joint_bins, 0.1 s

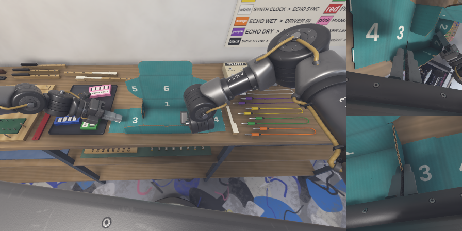R joints 92 -2 -123 108 -66 -46 13, 528 -25 32, 63 9 -77, 14 -99 0, 3. L joints 82 70 -116 112 -17 17 -41, 457 281 62, 22 -76 -61, 6 -62 78, 5. Torso joints 736. Base. Head 7 55. Camera 121 9 601, 57 7 -82, 12 -99 0

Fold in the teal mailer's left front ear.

128 128 128 128 128 128 128 0 124 134 127 139 130 120 125 18 128 128 128 128 128 128
